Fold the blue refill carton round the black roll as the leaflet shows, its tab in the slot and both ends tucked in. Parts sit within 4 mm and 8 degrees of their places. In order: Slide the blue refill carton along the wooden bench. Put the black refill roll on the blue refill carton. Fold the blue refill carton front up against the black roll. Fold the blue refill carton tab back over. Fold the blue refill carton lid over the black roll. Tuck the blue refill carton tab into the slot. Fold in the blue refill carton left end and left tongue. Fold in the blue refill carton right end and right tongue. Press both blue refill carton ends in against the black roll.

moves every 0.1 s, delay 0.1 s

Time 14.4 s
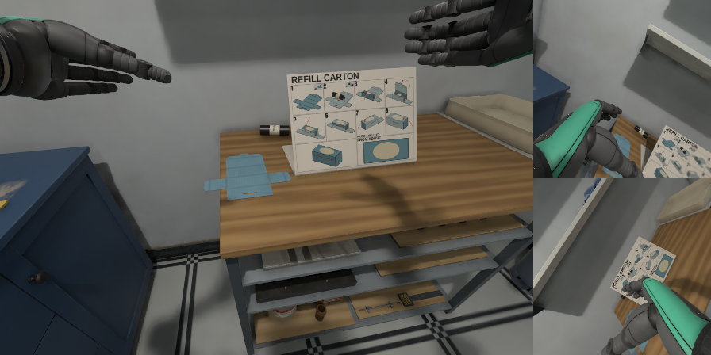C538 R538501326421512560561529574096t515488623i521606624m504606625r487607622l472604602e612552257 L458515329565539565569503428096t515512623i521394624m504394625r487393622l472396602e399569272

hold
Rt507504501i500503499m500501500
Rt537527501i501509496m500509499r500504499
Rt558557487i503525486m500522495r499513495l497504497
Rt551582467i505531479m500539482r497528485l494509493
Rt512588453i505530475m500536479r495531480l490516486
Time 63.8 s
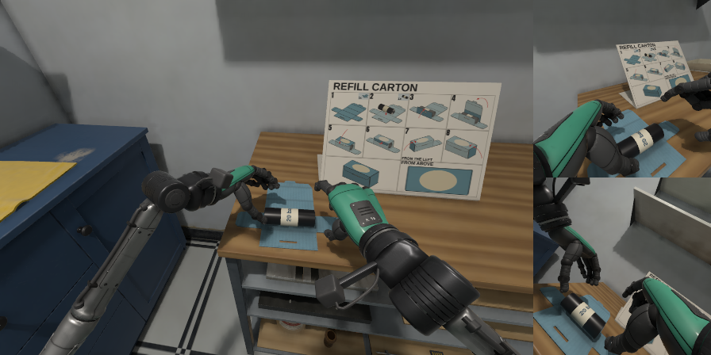C538 R524581326485575564483434574052t515501624i515592625m506544574r490540566l479539560e597594229 L497586339557582502466526409075t515498625i521408626m504408625r487408622l472406608e416595259

R487502498496504499500 L491498501503515512500
R487503498496504499500 L491498501503515512500
R487503497495505499500 L491498502503515512500
R486503497495505499500 L491498502503515512500
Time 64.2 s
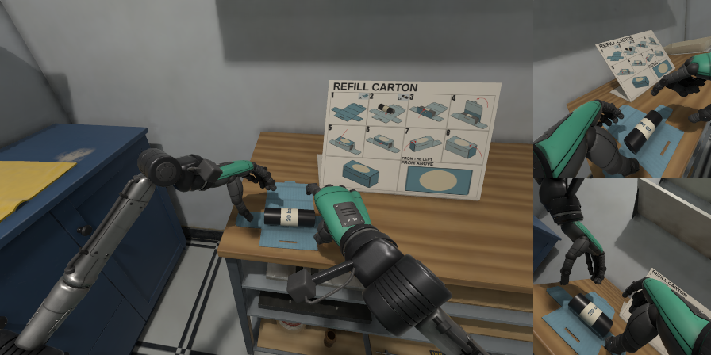C538 R519582325490580559487440579052t515501624i515592625m506544574r490540566l479539560e589598234 L493586339541591495443522421075t515498625i521408626m504408625r487408622l472406608e413588266

R484504498496504499500 L490499502503515511500
R483505499496504499500 L489499502503516510500
R483506500496504500500 L489500503503517509500
R483506501497503500500 L488501504503517508500
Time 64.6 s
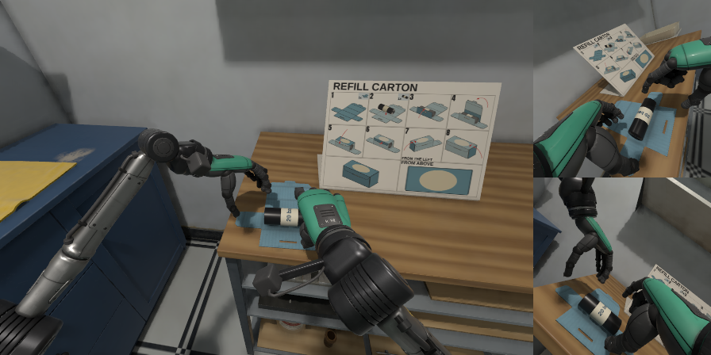C538 R513584324494584555492445583052t515501624i515592625m506544574r490540566l479539560e579601238 L488586340525597491423514438075t515498625i521408626m504408625r487408622l472406608e412582273

R483506502e486502509 L488503503504517507500
R483507503 L488505503505517506500
R484507503 L488508503505518506500
R484507503500500500500 L487509504505518505500
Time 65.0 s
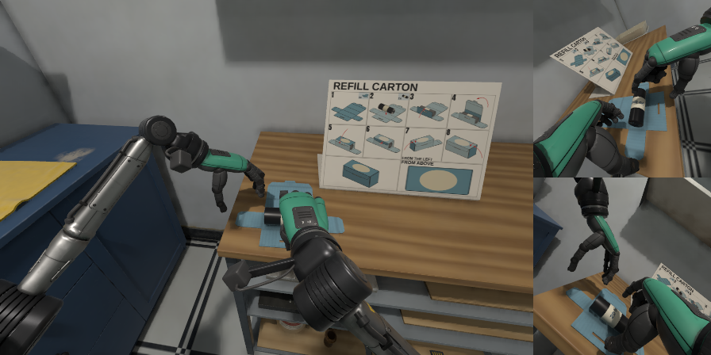C538 R505587325496585553493447584052t515501624i515592625m506544574r490540566l479539560e573602241 L482588341512599492409508461075t515498625i521408626m504408625r487408622l472406608e412578276

R485508504 L487510504505518504500
R484509505 L487510504505518503500
R486508505 L488511504505517503500
R489507503 L490510503504514502500
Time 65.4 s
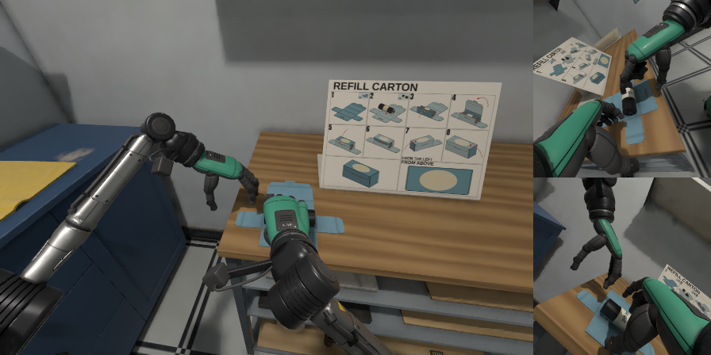C538 R499591327496585553493447584052t515501624i515592625m506544574r490540566l479539560e568603242 L476592343505600497401505487075t515498625i521408626m504408625r487408622l472406608e412576278

R492505503 L493507502503511501500
R495503501 L496503501
hold
L500499500500500500500
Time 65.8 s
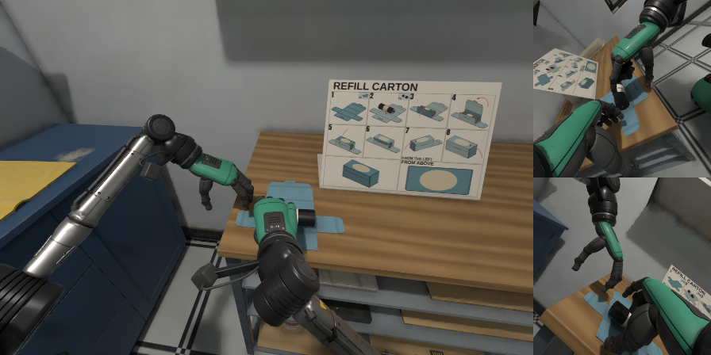C538 R496593328496585553493447584052t515501624i515592625m506544574r490540566l479539560e566603242 L473595344504600500400504500075t515498625i521408626m504408625r487408622l472406608e412575278

hold
hold
Lt517493501i501491498m500496500r500499500
Lt545467494i502478494m500485500r499490499l499497499
Lt556441478i504459480m500464495r498477496l496489495
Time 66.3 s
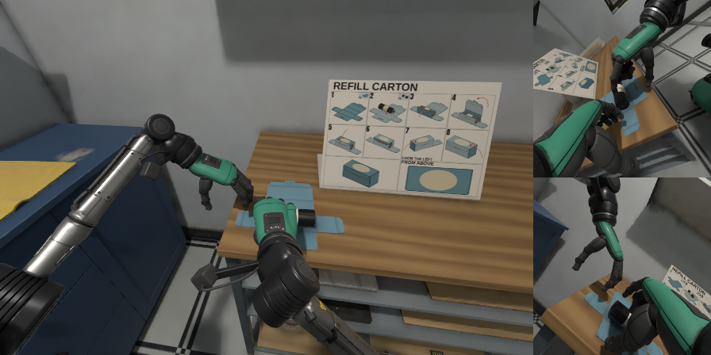C538 R496593328496585553493447584052t515501624i515592625m506544574r490540566l479539560e566603242 L473595344504600500400504500074t534490626i522399624m504403626r487405621l472406607e412575278

Lt538423460i505461477m501447480r496460485l491479486
Lt500426454m501457478r496463482l489474479
Lt485452468l492483485
Lt482477485i501495495m500496496r499490491
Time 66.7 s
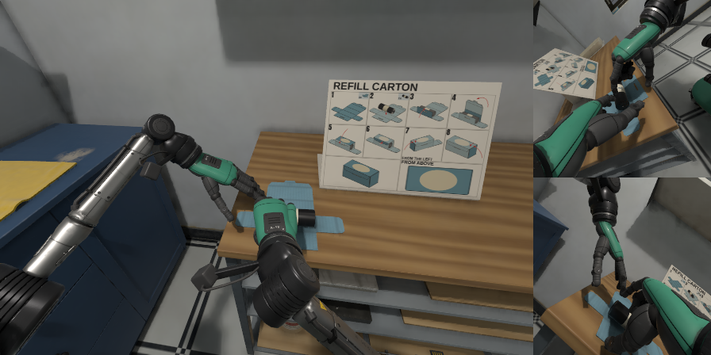C538 R496593328496585553493447584052t515501624i515592625m506544574r490540566l479539560e566603242 L473595344504600500400504500038t571410582i526361602m504351607r483365606l463383593e412575278

Lt491496500i501501501m500510508r500496496l499498497
Lt495507510i501512510m500552523r501524514l500507505
Lt491515516i502520516m500597500r505578513l506544517
Lt482520516i501521515m501595458r507601474l515578497
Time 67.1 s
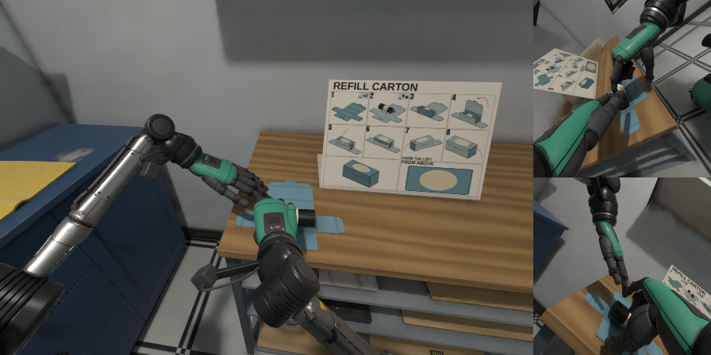C538 R496593328496585553493447584052t515501624i515592625m506544574r490540566l479539560e566603242 L473595344504600500400504500013t556402581i527366606m504381624r483373611l461383591e412575278

Lt478516510i502515509m502558442r506573445l516572463
Lt484510505i501509505r503527445l519537451
Lt493504500i500508504l507507471
Lt498503500m500500493r500500492l500500491
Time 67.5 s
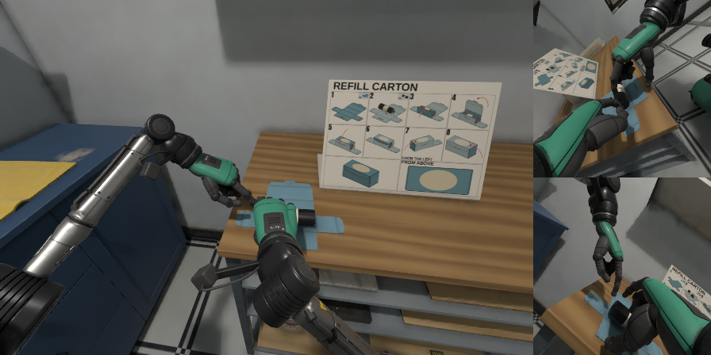C538 R496593328496585553493447584052t515501624i515592625m506544574r490540566l479539560e566603242 L473595344504600500400504500000t533420595i529385619m506460570r490462563l479463560e412575278

R500500501 L501502500t500502500m500499495l500499498
R498503504500504500500 L503511502l500500498
R496505506500507500500 L504520504l500500498
R495506506500507500500 L504520505
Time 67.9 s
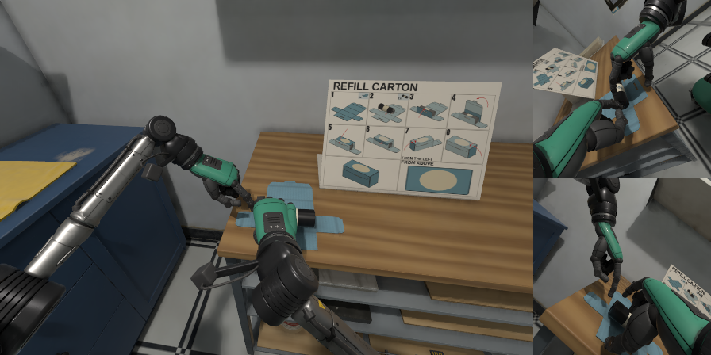C538 R495594329498585553496447585052t515501624i515592625m506544574r490540566l479539560e563603243 L474598345504600500400504500000t533422594i529390621m506460564r490462559l478463556e413577278

R496505504500505500500 L503516504
R498505503 L502514501
R500506503500501500500 L500514499
R501504505 L499512499
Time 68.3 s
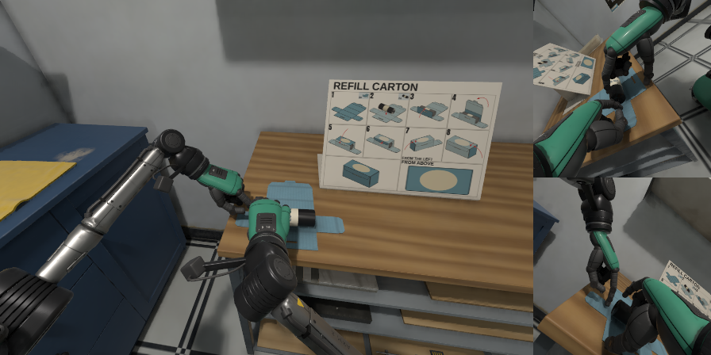C538 R494596331501585553501447585052t515501624i515592625m506544574r490540566l479539560e560603243 L475605346504600500400504500000t533422594i529390621m506459564r490462559l478463555e414578277

R501501508e501497506 L498510499
R501501510 L499510499i500502501
R501501511 Li501504502
R502502508t500504500 Li501505502
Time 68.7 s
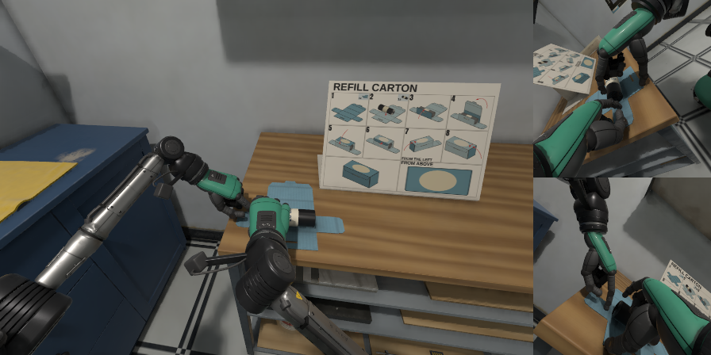C538 R494597334501585553502447585055t515497624i515592625m506544574r490540566l479539560e560603246 L475607346506600500400506500000t533422594i528386620m506459564r490462559l478463555e414579277

Rt500507501 Li501506502
Rt500509501 Li501506502
Rt499510501 Li501507503
R501502504t499511501 L501508500500501504500i502507503
R501500503t499512501 Li502508503
R501497502t500513501 Li502508503
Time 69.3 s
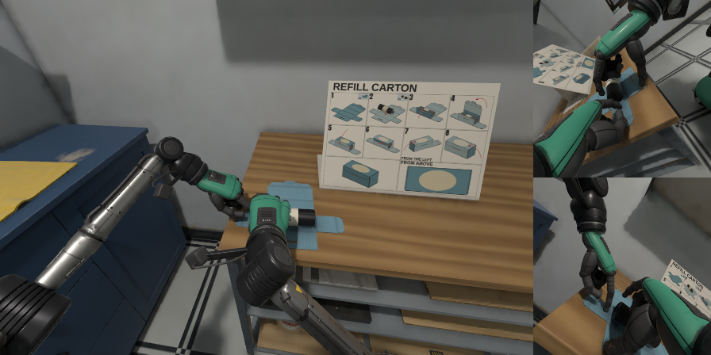C538 R494596335501586552502448586057t515496624i515592625m506544574r490540566l479539560e560603246 L475607346507600501400507500000t533422594i528388620m506459564r490462559l478463555e414579277

R501493502t500514501 L500508499i501509503
R501491504t500515501 Li501509503
R501490506t500515501 Li501509503
R502489508500500500500t500516501 Li501509503
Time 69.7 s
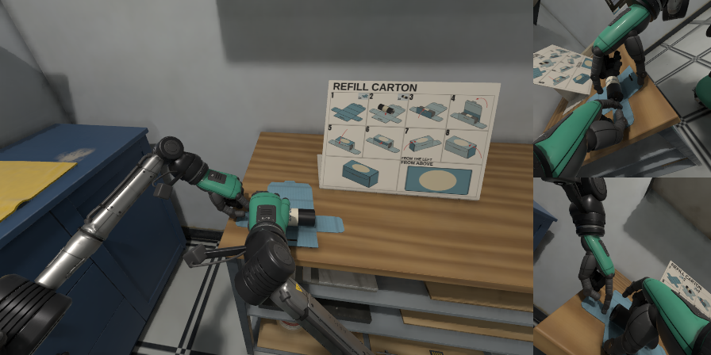C538 R494593335501585552502448585056t515497624i515592625m506544574r490540566l479539560e559602248 L475607346507600501400507500000t533422594i528388621m506459564r490462559l478463555e414579277

R502489511498500500500t500517501e499493513 Li502510503
R502491514495500500500t500517501e500489520
R503494517492500500500t500517501e500485525
R503497520488500500500e499482528 Li502510504
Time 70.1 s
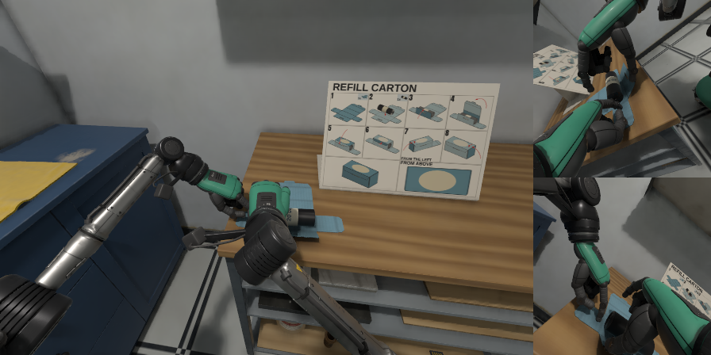C538 R494589338500588547502453588052t514501624i515592625m506544574r490540566l479539560e557598256 L475607347507600501400507500000t533422594i528389621m506459564r490462559l478463555e414579277

R503500522486500500500t501514500e499479530 Li502511504
R503503523485500500500e499478528
R503505521485500500500t502504500e500478525
R502505518487500501500t502498500e501479522
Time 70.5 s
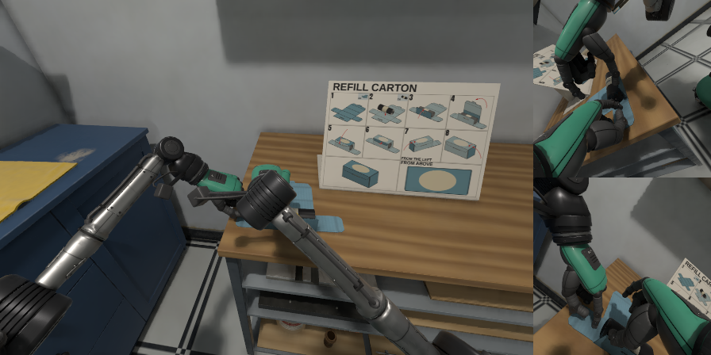C538 R495589346501597524502476597037t515515624i515592625m506544574r490540566l479539560e556588267 L475607346507600501400507500000t533422594i529389621m506459564r490462559l478463555e414579277

R501504513491500501500t501494501e502483516
R501502510494500500500t501492500e502488510 Li501512503
R501502507t501491500e501493505
R501502505t501491500
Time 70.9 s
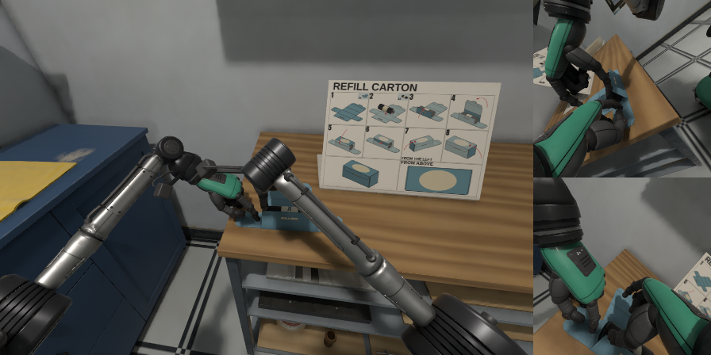C538 R496589350501599514502486599044t516508625i515592625m506544574r490540566l479539560e556582273 L475607346507600501400507500000t533422594i529389621m506459564r490462559l478463555e414579277

Rt500492500 Li501512504
R500502501t500493500
Rt499494499 Li501513504
hold
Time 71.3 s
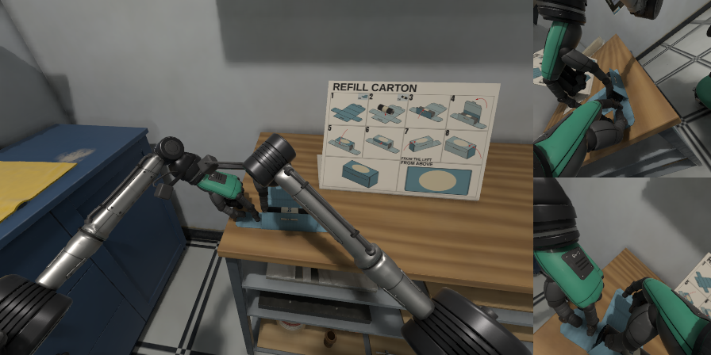C538 R496589350500599513502487599051t516502625i515592625m506544574r490540566l479539560e556582273 L475607346507600501400507500000t533422594i529389621m506459564r490462559l478463555e414579277

hold
hold
Rt499501500
R500502501 L499508499
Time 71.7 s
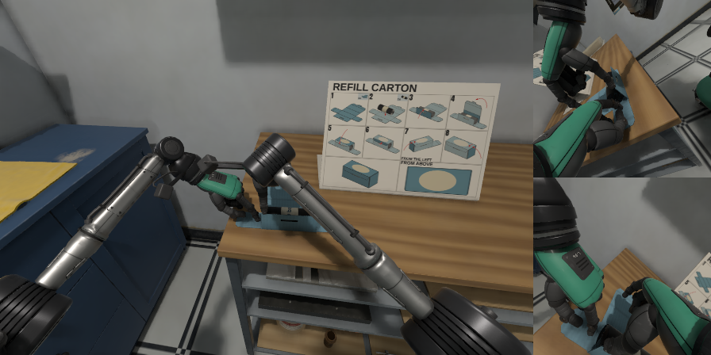C538 R496589350500599513502487599054t516499624i515592625m506544574r490540566l479539560e556582273 L475607346507600501400507500000t533422594i529389621m506459564r490462559l478463555e414579277

R501497499t499502500e506497503 L502505499i500514504
R503492499501499500500t499504501i500496497e512492506 L505501499
R507492500500497501500t500508496i500490488e515491505 L506499500
R510497502499496500500t501512489i501487483e517492503 L505497500
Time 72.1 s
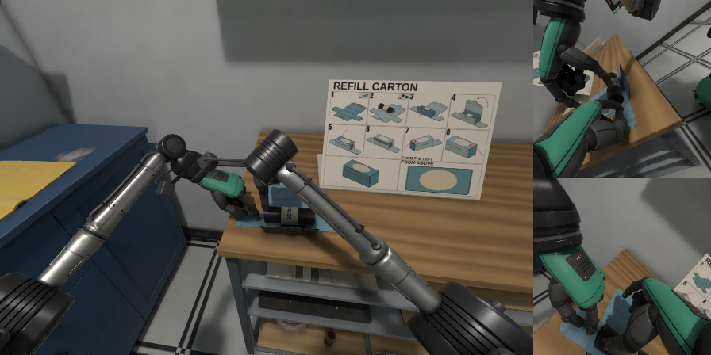C538 R497587349500599513500487599047t515503624i515586621m506544574r490540566l479539560e560579274 L477605346506600500400506500000t533422595i529396623m506459564r490462559l478463555e415579277

R512502505498495500500t501513483i501489486e518492502 L501493499
R512505508498494500500t500509486i500497493e516495501 L499490502500500502500i499506502
R512506511498493500500t500504492i500497498 L503486518500498501500i500494499
R513507514497492500500t500503498 L509486532500496500500i500490498
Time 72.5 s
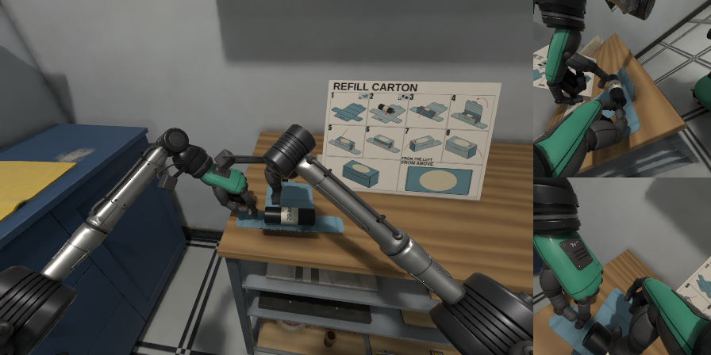C538 R502589353499599510492490599029t516516607i516577607m506544574r490540566l479539560e567577275 L478602349504600500400504499000t533422595i529402625m506459564r490462559l478463555e417576281

R515507519496492500500t500501500i500497500 L509491529500491499500i500491497
R516507524495491500500t500505499i501494499m500500498r500500498l500501498 L507498518500485499500i500493497
R517506532494488499500t500501499i500499500m500500501r500500499l501500500 L505501510501482499500
R519506539493486498500i500501500m500500501r500500501 L506501507501482498500
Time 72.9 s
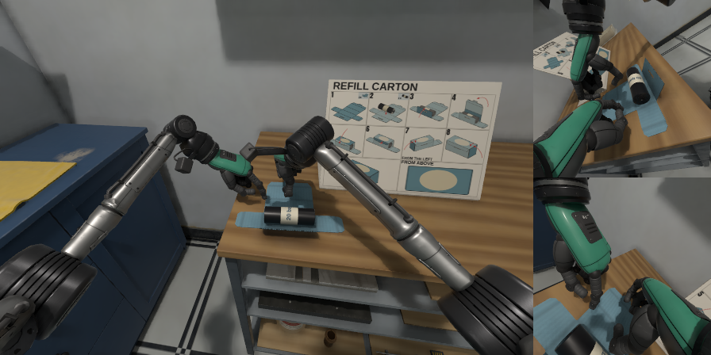C538 R508592363499600502477498597023t516520606i517572607m506544573r490540565l479539559e567572278 L481599358505600501402505481000t533422595i529391622m506459564r490462559l478463555e421574284

R517515541493487498500t500499500m500500501r500500501l500500501 L508503510501482497500
R513524540494490498500 L512504514501483497500
R507528527497494499500 L516507517501483497500
R502525513 L519509519502483496500
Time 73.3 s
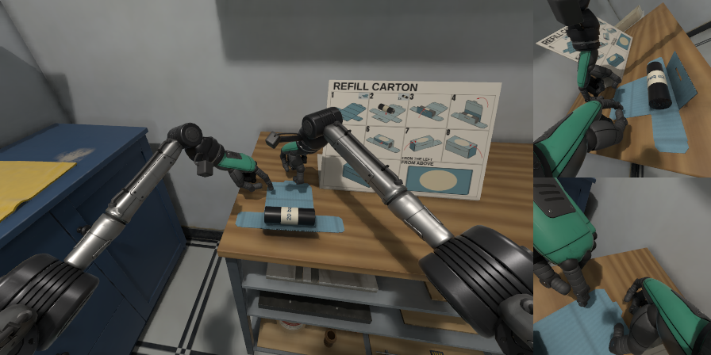C538 R514602378502600493462508592025t516519606i517574607m506544574r490540566l478539560e559562284 L487602365509600504412510453000t533422595i529390621m506459564r490462559l478463555e423577282

R501517504 L518509516503485497500
L515507512503489498500
L508504507
L503501502501498499500
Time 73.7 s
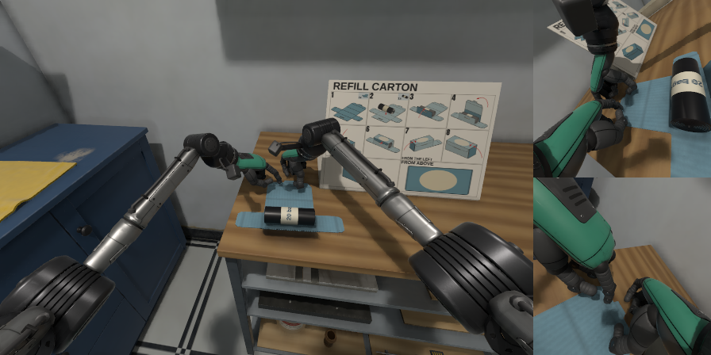C538 R514605379502600494462507592025t516519606i517574607m506544574r490540566l478539560e557563284 L492604370511599508419513443000t533422595i529390621m506459564r490462559l478463555e427579283

L500500500
L500500500500500500500
L500500500
hold
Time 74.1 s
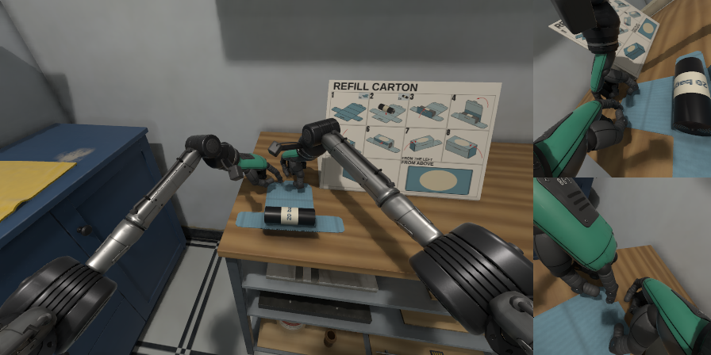C538 R514605379502600494462507592025t516519606i517574607m506544574r490540566l478539560e558563284 L492604370511599508419514442000t533422595i529390621m506459564r490462559l478463555e428579283

hold
R499502499 L499506499
R499505499 L498513499
R499507498499500499500 L498516499
R500506498 L499515499
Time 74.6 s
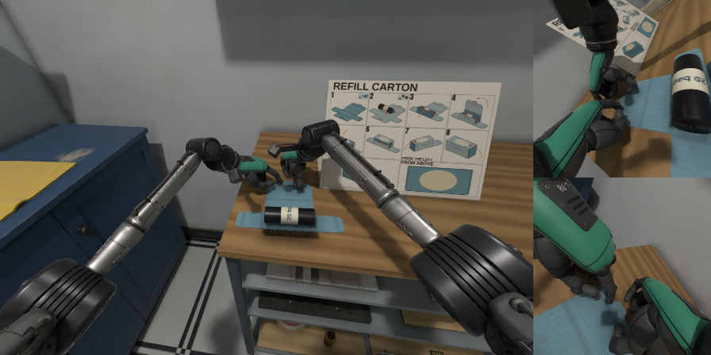C538 R514606379502600494463507592025t516519606i517574607m506544574r490540566l478539560e557563283 L492608370511599508420514442000t533422595i529390621m506459564r490462559l478463555e427580282

R500504497500500500500 L499513498
R500502496 Li499502501
R500502496 Li499503502
R499502495
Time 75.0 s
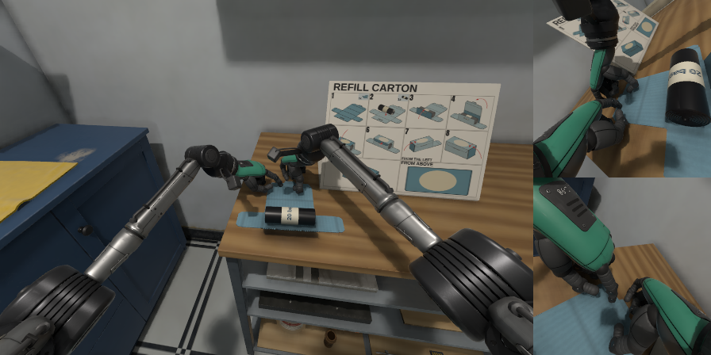C538 R514607377503600494463507592026t516519606i516576607m506544574r490540566l478539560e559566283 L492609370514599510420517443000t533422595i529386619m506459564r490462559l478463555e427581281

R499501496 Li500504502
Li499507503
Ri501495499 Li499508503
Ri501494499
Ri501493499 Li499508503
R500501500i501492499 Li499508504
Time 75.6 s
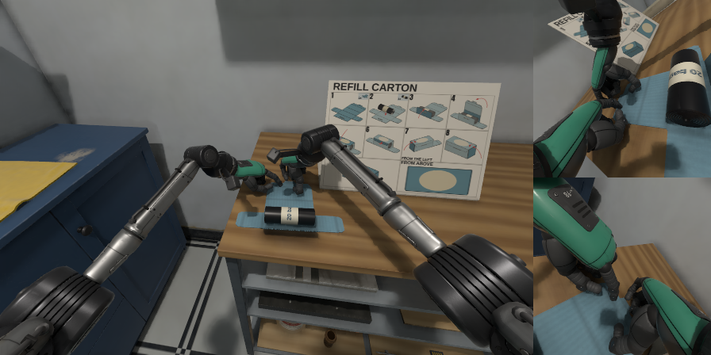C538 R514607376503600494463507593027t516519606i516579608m506544574r490540566l478539560e559566283 L492609370514598510420518443000t533422595i529387620m506459564r490462559l478463555e427581281

R500499500 Li499509504
R500498500i501491498 Li499510504
R499497499 Li499509503
R499497497i501491497
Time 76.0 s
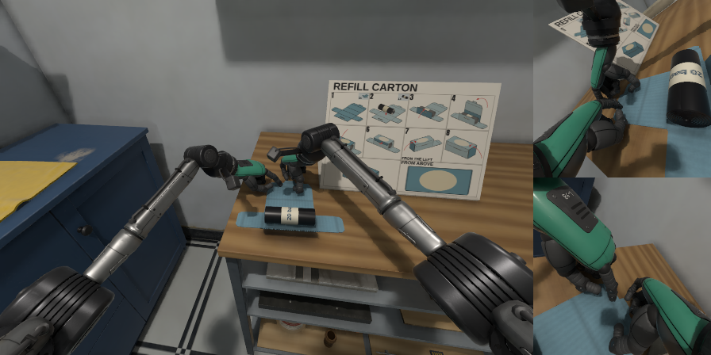C538 R514606376503600493463507593027t516519606i516578609m506544574r490540566l478539560e559566283 L492609370515598510420518443000t533422595i529388621m506459564r490462559l478463555e427581281

R500497497i502490497 Li499510503
R500501502
R501504508i500497499 Li499511504
R501505509i499504501
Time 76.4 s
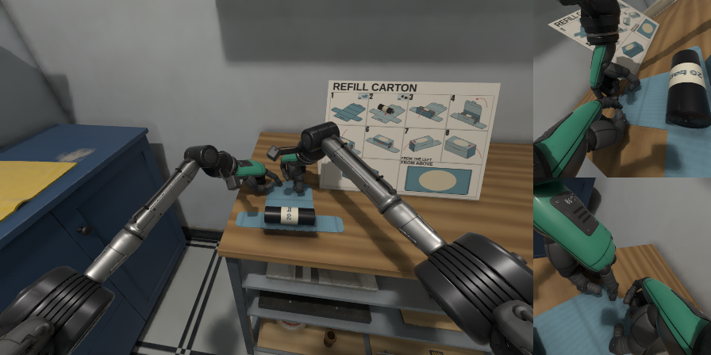C538 R514606378503600493463507592022t516519606i517569606m506544574r490540566l478539560e558565283 L492609370514598510420518443000t533422595i529388620m506459564r490462559l478463555e427581281

R501506504i499506502 Li499512504
R500505499 Li499512504
R499502496i499504501
R500501496 Li499513504
